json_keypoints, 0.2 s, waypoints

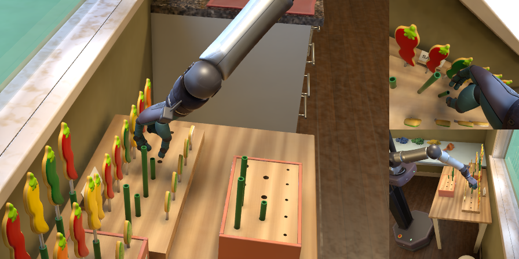R 677 250 119, 0 0 -100, 99 -13 0, 25, tips 15 27 125, 24 67 126, 6 66 125, -9 40 66, -22 39 59. Base. Camera 250 1181 863, 28 -78 -56, -94 -34 2
{"arm": {"points": [677.1, 250.0, 239.5, 654.8, 253.2, 119.5, 699.3, 247.4, 119.4], "thumb": [15.2, 26.8, 124.6], "index": [24.1, 66.9, 125.8], "middle": [6.3, 66.5, 125.5], "ring": [-9.5, 40.0, 65.5], "little": [-21.6, 39.4, 59.2]}, "base": [0.0, 0.0, 0.000]}

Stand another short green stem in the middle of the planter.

{"arm": {"points": [682.1, 248.3, 234.4, 660.1, 251.7, 114.4, 704.7, 245.4, 114.4], "thumb": [15.4, 26.9, 124.7], "index": [24.1, 66.8, 125.8], "ring": [-9.5, 39.9, 65.5], "little": [-21.5, 39.4, 59.3]}, "base": [0.1, 0.2, 0.000]}
